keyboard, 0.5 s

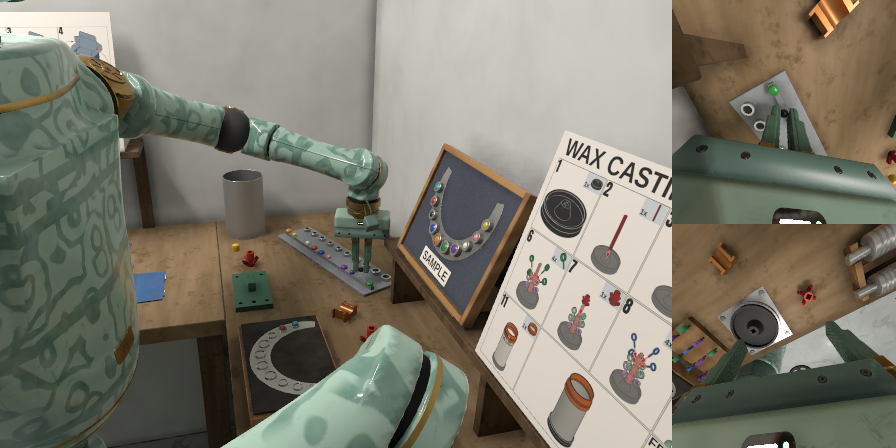R 35 432 252, 0 100 0, -6 0 -100, 110. L 57 526 1010, -1 100 0, -99 -1 10, 11. Base. Camera 1394, 0 39 92, 100 -1 0

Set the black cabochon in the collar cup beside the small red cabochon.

L> a69 r24 s30 x2
